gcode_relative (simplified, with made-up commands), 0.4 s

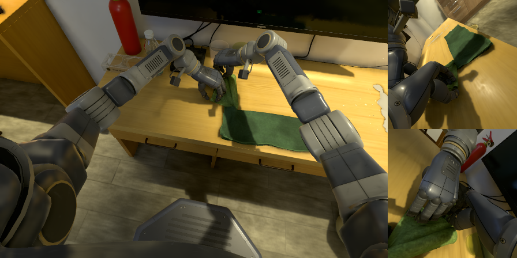R 670 25 549, 15 9 -98, 31 94 14, 0, tips 15 36 124, 22 49 125, 4 48 126, -13 47 121, -28 49 109. L 582 40 518, 0 -16 -99, 0 99 -16, 23, tips 15 -28 124, 21 -66 125, 4 -66 125, -13 -67 122, -27 -68 110. Camera 98 14 1105, 49 10 -87, 20 -98 0

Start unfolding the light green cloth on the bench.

T1 G91 G1 X0.0 Y-0.1 Z0.0
T2 G91 G1 X-0.3 Y-0.6 Z-0.6 A0.0 B0.0 C0.0 S12.9
T2 M100 (thumb) 0.4 -4.8 -0.3
T2 M100 (index) 0.0 6.7 0.1
T2 M100 (middle) 0.0 6.0 0.1
T2 M100 (ring) 0.0 7.3 0.1
T2 M100 (little) -0.2 7.3 0.0
